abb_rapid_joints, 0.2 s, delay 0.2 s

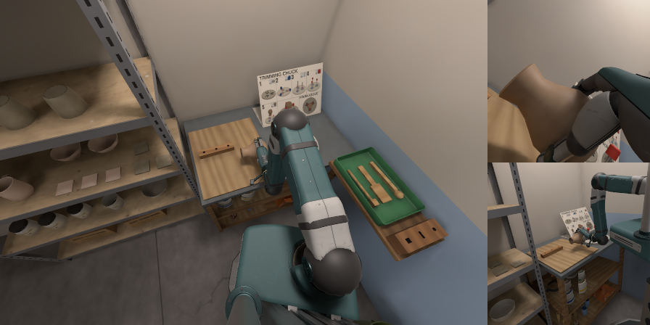R joints -21 70 120 -100 0, 562 208 107, 75 28 -60, 56 21 80, 92, tips 16 -10 123, 21 96 127, 4 96 125. Torso joints 732. Camera 8 185 869, 52 9 -85, 17 -99 0
MoveAbsJ [-20.9,69.6,119.9,-99.6,0.0], vmax, fine, tool0;
g_MoveTo 91.6;
Set_thumb [16.0,-10.2,122.9];
Set_index [21.0,96.5,126.7];
Set_middle [4.5,96.3,125.0];
Set_torso [731.8];

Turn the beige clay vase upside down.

MoveAbsJ [-22.3,68.7,121.3,-100.6,-18.4], vmax, fine, tool0;
g_MoveTo 76.4;
Set_thumb [14.9,10.8,125.9];
Set_index [20.0,83.0,128.6];
Set_middle [4.7,81.5,124.2];
